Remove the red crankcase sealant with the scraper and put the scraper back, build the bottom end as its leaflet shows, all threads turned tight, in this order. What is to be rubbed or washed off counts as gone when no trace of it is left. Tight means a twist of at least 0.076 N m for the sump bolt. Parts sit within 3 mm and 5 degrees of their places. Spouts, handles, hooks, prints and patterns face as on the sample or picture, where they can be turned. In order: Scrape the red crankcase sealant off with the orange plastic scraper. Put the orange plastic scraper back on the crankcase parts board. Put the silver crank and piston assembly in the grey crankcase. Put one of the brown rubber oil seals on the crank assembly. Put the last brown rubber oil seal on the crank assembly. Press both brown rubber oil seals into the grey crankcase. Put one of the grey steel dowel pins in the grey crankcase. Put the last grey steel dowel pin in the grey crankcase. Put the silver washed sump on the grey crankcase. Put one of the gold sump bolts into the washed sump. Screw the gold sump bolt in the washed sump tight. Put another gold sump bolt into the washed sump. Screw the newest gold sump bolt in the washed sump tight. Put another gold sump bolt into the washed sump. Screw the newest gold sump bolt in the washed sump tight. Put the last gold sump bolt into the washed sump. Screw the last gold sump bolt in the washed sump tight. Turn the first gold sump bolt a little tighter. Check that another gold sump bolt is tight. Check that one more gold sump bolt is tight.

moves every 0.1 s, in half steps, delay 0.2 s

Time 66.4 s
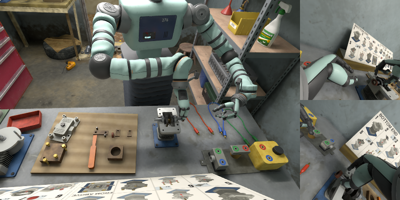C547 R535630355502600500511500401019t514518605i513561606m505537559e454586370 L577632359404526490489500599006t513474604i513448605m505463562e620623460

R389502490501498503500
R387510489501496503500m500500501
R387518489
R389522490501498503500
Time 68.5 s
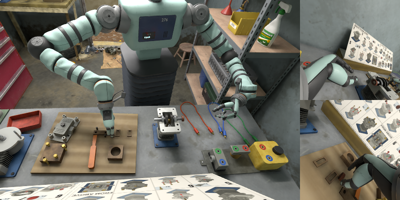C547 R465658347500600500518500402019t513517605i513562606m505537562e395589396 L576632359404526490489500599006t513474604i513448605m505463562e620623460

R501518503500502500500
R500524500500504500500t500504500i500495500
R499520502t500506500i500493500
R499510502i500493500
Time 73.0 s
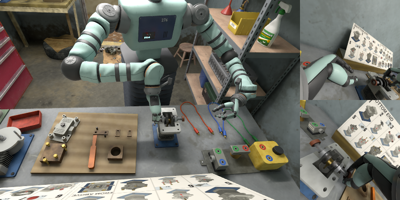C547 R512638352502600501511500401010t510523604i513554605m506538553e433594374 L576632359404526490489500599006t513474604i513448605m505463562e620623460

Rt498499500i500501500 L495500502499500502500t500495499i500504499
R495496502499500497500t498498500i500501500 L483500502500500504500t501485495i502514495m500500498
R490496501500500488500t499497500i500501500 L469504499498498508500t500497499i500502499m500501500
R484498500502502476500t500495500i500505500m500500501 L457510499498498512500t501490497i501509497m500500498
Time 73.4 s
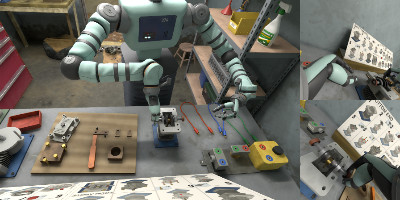C547 R511638352503600501511500401013t509522604i513556605m506538553e431594375 L575632359403524490489500599000t513468603i514453604m505463562e619624460

R473498499504502456500t502496500i500506500m500499505 L448512498498496515500t500506502i499495502m500500501
R466498499504502440500t504505500i500497500m500498510 L442512497498496515500t500498500i500502500m500500499
R468498500503502433500 L440514496497498517500t499506502i499495502m500500501
R475502500503502429500 L443514496497498517500m500500501
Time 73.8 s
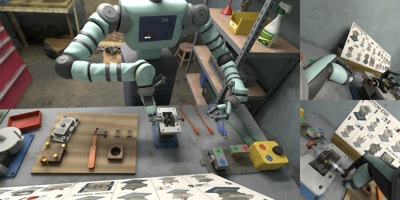C547 R508638352527596503510500401019t510518604i513561606m506537555e415598383 L566635358402515487487500599000t513467603i514454604m505463561e612630460

R481506501505502425500t501505500i500493500 L447512496497496514500t500504501
R487510502505504425500 L451512498499496511500
R494510503505504425500t500504500 L459508500500498509500
R498508503505502425500t500501500i500496499 L469504499
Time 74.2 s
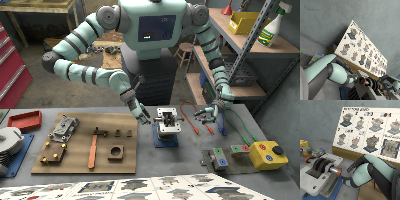C547 R504638352572569505508499400007t513525604i513553606m506536563e400607400 L554638357401503485485500599001t513470604i513451605m505463562e602637459

R501508503506502428500t501507498i502491497m500500498 L478500499499500502500
R502508501505504434500t500501499i500498499m499500500 L487498499
R503504502503504449500t500501500i500502500 L495498502
R503502502502502467500
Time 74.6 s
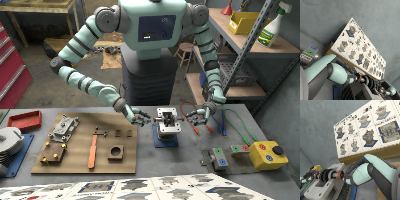C547 R504639352599516506506500400000t513530603i514545604m506536562e402626416 L547639356401500485485500599001t513471604i513451605m505463562e598639458

R503500502501502482500
hold
hold
R499498502
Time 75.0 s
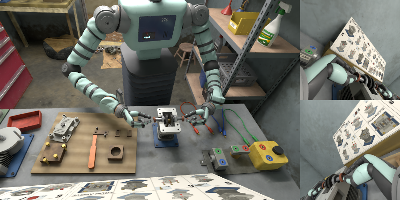C547 R505639352600500505505500400001t513529604i514549605m505536563e405632420 L547639356401500485485500599001t513471604i513451605m505463562e598639458

R501498503
R503498502 L496496503
R508498502 L493496501
R511498504 L490496501
R514496503 L486498501
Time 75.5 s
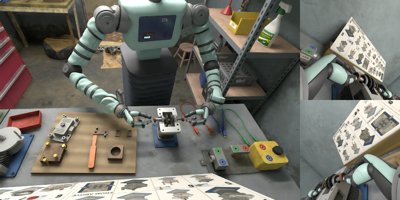C547 R505639352600500504504500400001t513529604i514549605m505536563e406632420 L546639356401500485485500599001t513471604i513451605m505463562e598639458

R516496504 L481498501
R517496503 L479496500
R517498503t500502500i500499500 L479496500
R515498502t500506498i500495498m500500498 L482498499
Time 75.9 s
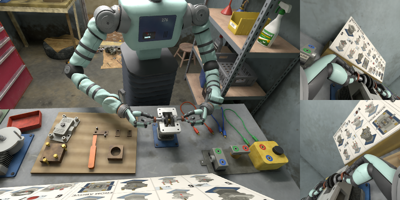C547 R508639352600500504504500400001t513529604i514549605m505536563e408634420 L544639356401500484484500599001t513471604i513451605m505463562e597639457

R512498502t500510497i501492497m501500497 L484498500
Ri501492497 L486496501
Rm500500497
Rm500500497
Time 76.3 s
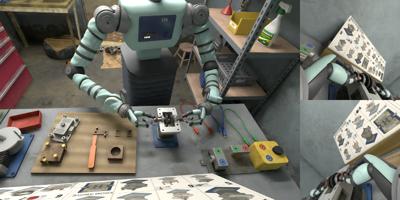C547 R509639352600500504504500400000t513529604i514548604m505536560e408634420 L543639356401500484484500599001t512471604i513450605m505463562e597640457

Lt501501500
R502498501 L497498501
R496498503m500500497 L503498502
R493500501 L508500502
R491502500 L508502502
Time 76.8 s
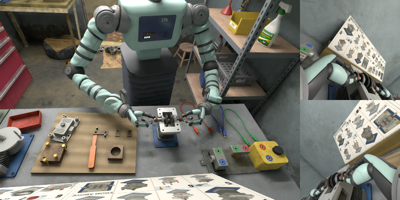C547 R509639352600500505505500400000t513529604i514547604m506536557e408634420 L543639356401500485485500599002t513472604i513451605m505463562e597640457

R496502503t500503499i500499500m500501498 L501500503t500499500
R503500504t500503499 L492498502
R510498503t500494502i499506503m500498505 L487498502
Ri499505502m500499508 L490496501
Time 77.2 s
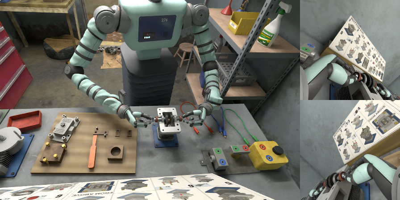C547 R508640352600500504504500400000t513534603i514544603m506537554e408634420 L543640356401500485485500599002t513471604i513450605m505463562e596640457

R499496502i499505502 L501496503
Rt500494502 Lt499500500
Rt500496501 L499498502
Rt500499500
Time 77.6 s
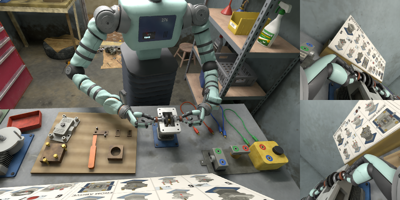C547 R508640352600500504504500400000t513530604i513549606m506536561e408634420 L543640356401500485485500599002t513471604i513450605m505463562e596640457

R501498503
Rt500501500
Rt500501500
hold
R503496502 L495496502i500501500
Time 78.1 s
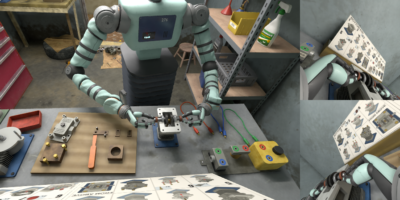C547 R508640352600500504504500400002t513529605i513550606m506536562e408634420 L543640356401500485485500599002t513471604i513450606m505463562e596640457

R510496503 L487496502
R514496503 L481496501
R519496504 L473496499
R523494504 L472496500t500500501
R527494506 L475494500t501499501
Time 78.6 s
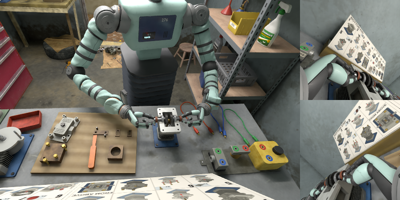C547 R510640352600500504504500400001t512529605i513550606m506536562e409635420 L542640355401500484484500599002t512471604i513450606m505463562e596640457

R528496507 L481494501t502499501
R527496506t502500500i500500499
R520496505i500499499 L484496500t503499500
Li500501499
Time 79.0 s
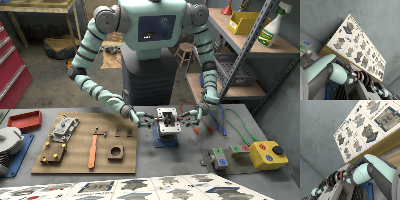C547 R512640353600500504504500400001t512529604i513550606m506536562e411636420 L540640355401500484484500599002t511471605i513450606m505463562e595640457

Rt502499500i500501500
Rt502503499i501497499 Lt503500500
Rt502507498i501493498m500500498 Lt504500500
R510496503t502510497i502490497m500500497 L490494501
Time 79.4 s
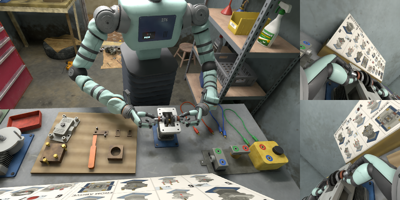C547 R512640353600500504504500400002t512529604i513551605m506536562e411636420 L540640355401500485485500599002t511471605i513450605m505463562e595640456

R501496503 L496494503
R496494503m500500497 L503494502t505499500
R492494502m500500497 L508494502
R492494502
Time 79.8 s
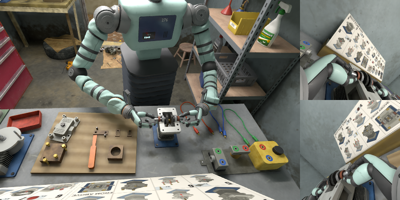C547 R512640353600500505505500400001t512530604i514550605m506537559e411636420 L540640355401500485485500599003t514473605i513450605m505463562e595640457

R496494503 L498496503i500501500
R503494502m500500497 L492496502t500497499
R510494503 L486496501
R514494503 L483496502t499497499
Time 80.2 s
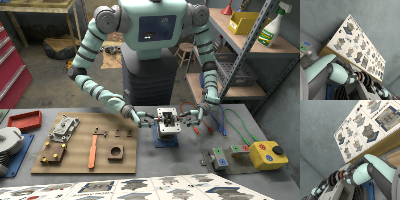C547 R512640353600500504504500400001t511530604i514550605m506537556e411636420 L540639355401500485485500599003t516472605i513450605m505463562e595640457

R520494505m500501498 L478496502t498497499
R522496506 L477498501i500502500
R525496505 L473498499t498494498i501506498m500500499
R528496504 Lt499491498i502510497m500500497
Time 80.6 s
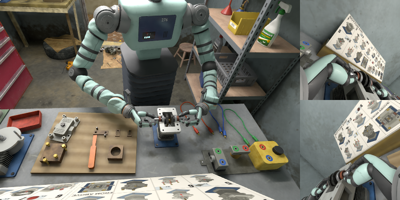C547 R513640353600501504504500400001t511530603i514551605m506538553e412636420 L539639355401500484484500599002t515471604i513449605m505463562e595640456

Lt499489497i502511496
Lm500500497
Lm500500497
Ri501490497 Lt499490497m500500498
R523496504t503507498i501492497m500500501 L478498499t499492498i502509497
R516496504t502500500i500499499m500499504 L482498499t498499499i500502499m500500502
R505494503t502494501i499505500m500499507 L495496502t498505500i500496500
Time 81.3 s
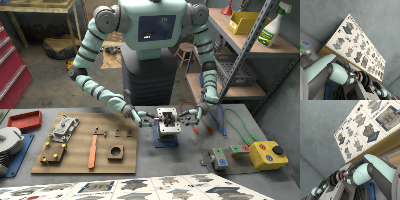C547 R513640353600501504504500400001t511530603i514551605m506538554e412636419 L539639355401500485485500599002t515471604i513450605m505463558e595640456

R490492501t502492501i499506500m500499504 L510494503t497507500i499494500
R469490499t503490502i499507501m500500502 L531494506t497508501i499493501m500500502
R452492500i500503501m500500502 L548492509t499505501
R454492500t500498500 L545490509t500502500i500499500m500500502
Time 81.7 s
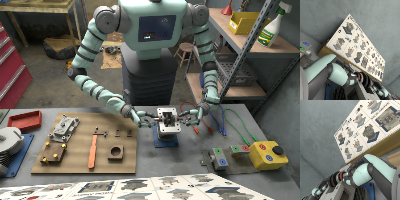C547 R510639352600500505505500400010t512524604i513556605m506536559e409634420 L542639355401500485485500599010t513477604i513445605m505463560e597640457

R466492499i500499500 L534492505
R482494499m499500502 L520494502t500499500
R493496501 L508496502
R499498502
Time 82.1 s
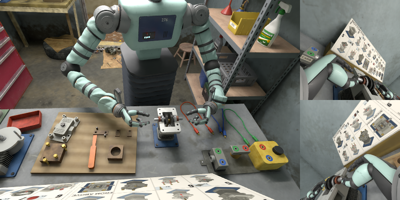C547 R502638352600500504504500400012t513522604i513557605m505536561e403630420 L550638356401500485485500599013t513478604i513444605m506463562e600639459

Rm500500501
hold
hold
R508498502t500503500i500496500 L493498501t500496500i500504500
R517498503t500504500i500495500 L482500499t500495500i500505500
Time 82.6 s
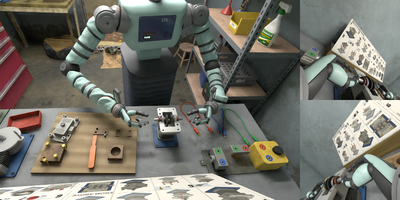C547 R502638352600500504504500400012t513522604i513557605m505536562e403630420 L550638357401500485485500599012t513478605i513444605m506463562e600639459

R528500504i500494500 L473502499t500495500i500505500
R534502505t500504500 L469502499t500499500i500501500
R532502504t500503500i500497500 L469502499t501495499i501505499m500500499
R529500505t500502500 L472500500t500498500i500502500m500500501
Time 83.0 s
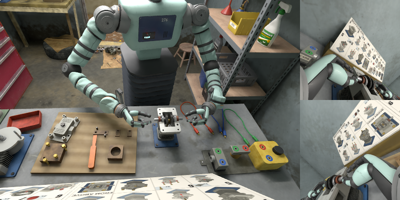C547 R508639352600500504504500400005t513526604i513551606m505536562e407633420 L545639356401500485485500599005t513473605i513448605m506463562e597640458

R522498506t500503499i501495498 L479500500t500497499i500503499m500501500
R516498504t501507498i502490497m500500498 L486498501t500494498i501506498m500500499
R514498503t500506498i501491497m500500497 L487496502t501490497i502510497m500500497
R516498504 L486496501m500500497
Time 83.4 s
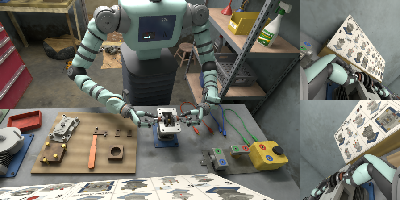C547 R512639353600500504504500400002t513528604i514549605m505536562e411636420 L540639355401500485485500599002t513472604i513451605m506463562e595640457

R520496505t500507498i501491497m500500497 L486498501m500500497
R525496505t501508498i502490497m500500497 L482498499i501508497m500500497
R527498506t501508498i502489496 L479498500
R528498507m500500497 L479498500m500500497
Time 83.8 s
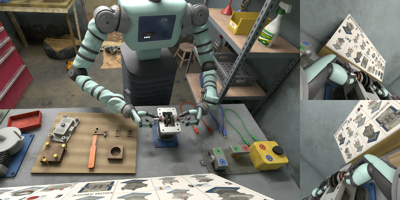C547 R513639353600500504504500400002t513528603i513549605m505536559e412636419 L539639355401500484484500599001t513471604i514452605m506463559e595640456

hold
Rm500500497
Lm500500498
hold
Rm500501499 Lt501494498i501506498
L486498501t500498499i500502499m500500501
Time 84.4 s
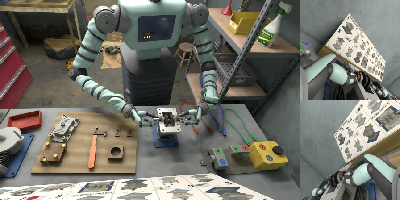C547 R513639353600500504504500400002t513529603i514549605m505537554e412636419 L539639355401500484484500599001t513471604i514452604m506463554e595640456

L492498502t500501500i500499500
R524496506t500504499i501493497m500500501 L505496503i500499500
R516496504t500498500i500501499m500499504 L520494505t500503500i500498500
R501496503t500494501i499507500m500500506 L540492506t500503500i500498500
R485496503t500493502i499508501m500500504 L553492507t500504500i500497500
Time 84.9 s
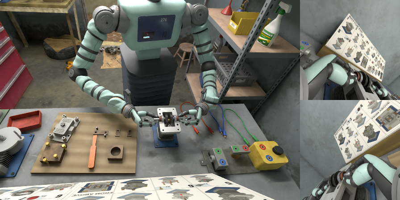C547 R513639353600500505505500400002t513529603i514549605m505537555e412636419 L540639355401500485485500599004t513472604i514450604m506463555e595640457

R463492500t499492502i499508501m500500502 L543492508i500496501m500500501
R446490497t499495501i499503500m500500502 L527492506t500503501i499496501m500500502
R451492498t500499500 L510494503500500500500t500502501
R467494498i500499500m500500502 Li499498500m500500502
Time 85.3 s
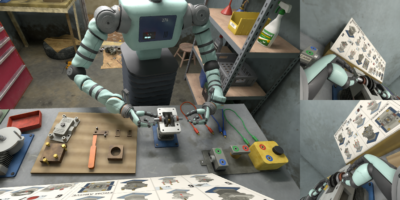C547 R508638352600500505505500400012t513522605i513557606m505537559e406632420 L549638356401500485485500599008t513476604i514447605m506463556e599639459

R484496500m500500502 Lt500501500
Li500499500m500500502
hold
Rm500500501 Lm500500502
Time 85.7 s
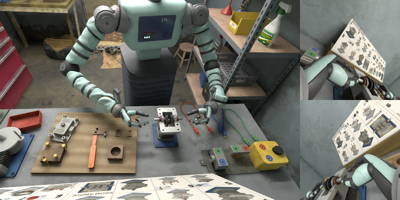C547 R502638352600500504504500400012t513522605i513557605m505537561e403630420 L550638356401500485485500599012t513478604i513444605m506463558e599639459

L501496503
R497494501499498511500 L508496502501500498500m499500502
R496490500496496523500 L517494503500502496500e520488497
R493486501494496540500 L529490505500502491500m500500502
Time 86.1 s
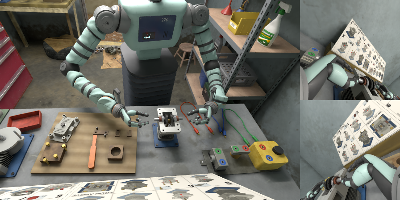C547 R502638352600503505505500400012t513522605i513557605m505537562e402628419 L550638356401501485485500599012t513478604i513444605m506463560e600639459

R493482501492494555500 L542486507501502489500
R492478502490492568500e467374420 L551482508501502487500
R492476502488490576500e481354411 L556482506502504485500m500500501
R489478503488490578500 L556482506503504483500
